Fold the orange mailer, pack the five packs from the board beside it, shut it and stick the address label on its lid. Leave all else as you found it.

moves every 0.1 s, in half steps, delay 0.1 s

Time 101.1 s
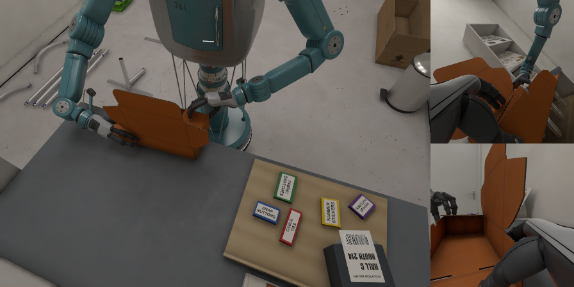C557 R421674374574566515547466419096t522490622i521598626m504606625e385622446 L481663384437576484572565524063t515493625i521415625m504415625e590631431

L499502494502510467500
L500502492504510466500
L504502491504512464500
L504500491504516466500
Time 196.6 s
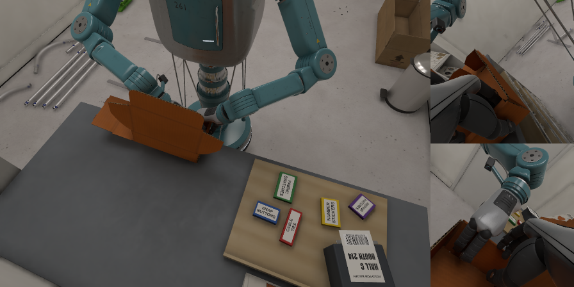C557 R477659362512599491589485457036t515524625i522580627m504569625e400611427 L487672373489599497594509468010t515468625i521444624m504443624e574628401

Ri499487499 Lt500502499i500494500m500494500
Ri499486498 Lt500503499i500495501m500495501
Ri499485498 Li500496501m500496501
Ri499485497 Lt500501500
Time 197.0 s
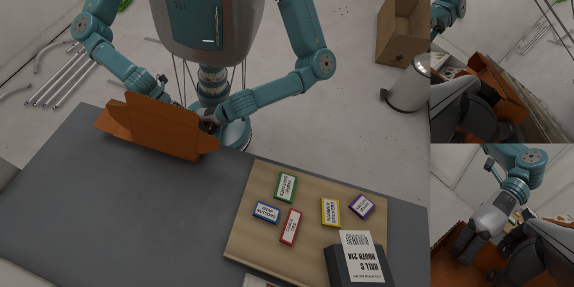C557 R477659361512599491589485457033t515524625i521575626m504569625e400611427 L486672374489599497594509467018t515471624i521438625m504437625e573628401

Rm500503501
Lt500499500i500499500
Ri500491498m500506502
Ri500491499m500507503
Rm499508503
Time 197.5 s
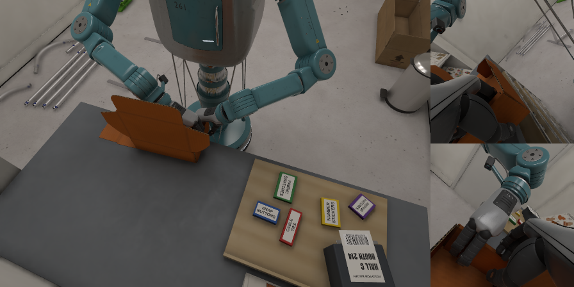C557 R477660361511599491589486456028t515524625i521569625m504565624e401611427 L486672374489599497594510467020t515471624i521436625m504436625e573628401

Ri500492499m499509503
Rm499510504
hold
Rm500511504
Rm500512504 L500502498
Rm499513504 L499502496
hold
Rm499514504
Rm499514504 L500502498
Rm499515504
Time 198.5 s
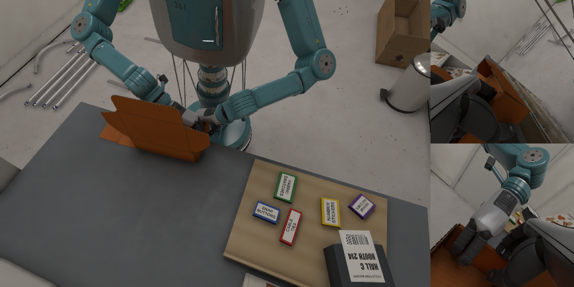C557 R477659361511599491589486456029t515524625i521570626m504567624e400611427 L486672373489599497594509467020t515471624i521436625m504436625e573628401

R492528502
R492532502507500504500m499515505
R492534502509500504500i500490498m499516505
R492536502512500505500
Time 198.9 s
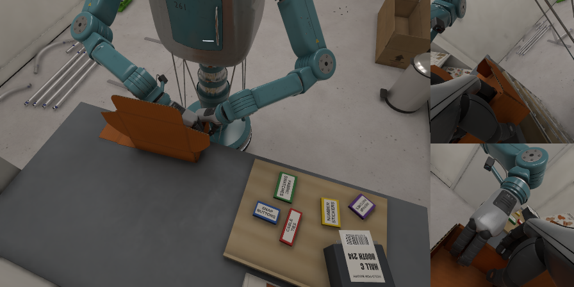C557 R477660361512599492589486456030t515524625i521570626m504567624e401611427 L486672373489599497594509467020t515471624i521436625m504436625e573628401

R490538502512500505500m499517505
Ri499489497
Rm498518505
hold
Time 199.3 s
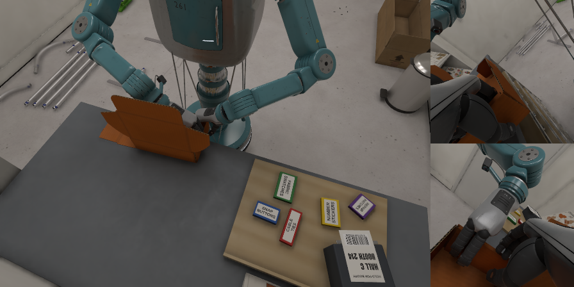C557 R476660361513599494589486456030t515524625i521571626m504567624e401611426 L486672373489599497594509467020t515471624i521436625m504436625e573628401

Ri499488497m498519505
hold
hold
R494526501i499487497m498520506
R498514500
